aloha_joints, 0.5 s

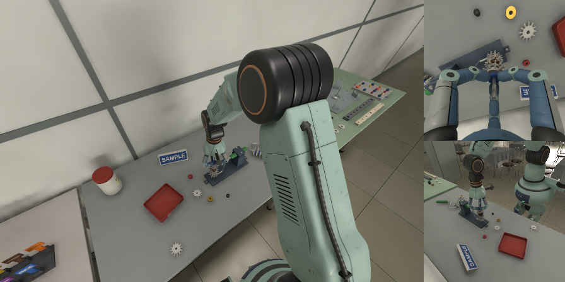R joints -2 30 105 0 39 -50, 476 15 128, -1 0 -100, 61 79 0, 15, tips 0 -16 132, 13 7 132, -13 7 132. Torso joints 291. Base. Camera 47 182 754, 65 -24 -73, -35 -94 0
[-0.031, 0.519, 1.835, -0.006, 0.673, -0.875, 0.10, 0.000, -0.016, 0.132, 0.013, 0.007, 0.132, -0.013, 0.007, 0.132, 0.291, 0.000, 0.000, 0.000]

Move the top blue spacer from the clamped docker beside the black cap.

[-0.030, 0.437, 1.817, -0.005, 0.773, -0.877, 0.00, 0.000, -0.014, 0.130, 0.008, 0.005, 0.129, -0.007, 0.005, 0.128, 0.291, 0.000, 0.000, 0.000]
